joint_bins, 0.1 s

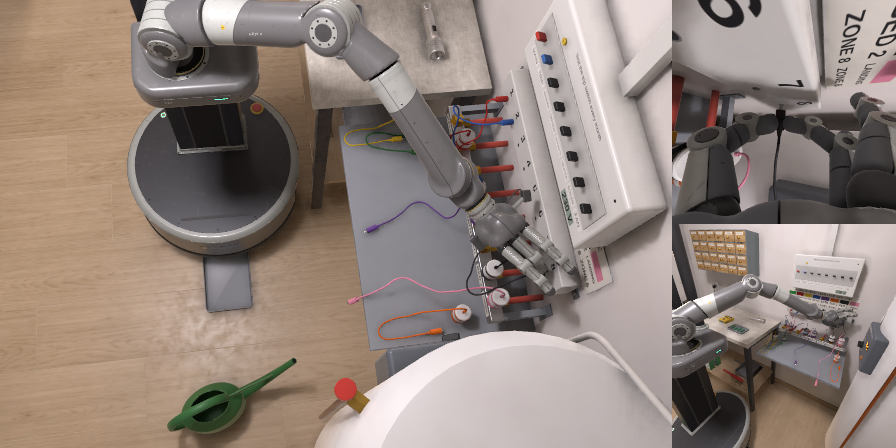R joints -75 65 -41 63 1 -11 57, 672 746 261, 72 63 -30, 38 0 92, 5, tips 0 -20 160, 30 95 176, 0 9 161, -30 95 176. Torso joints 736. Base. Camera 955 191 1597, -30 9 -95, 11 99 6

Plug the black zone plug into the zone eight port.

128 128 128 128 128 128 128 0 128 128 128 128 128 128 128 128 128 128 128 128 128 128 128 128
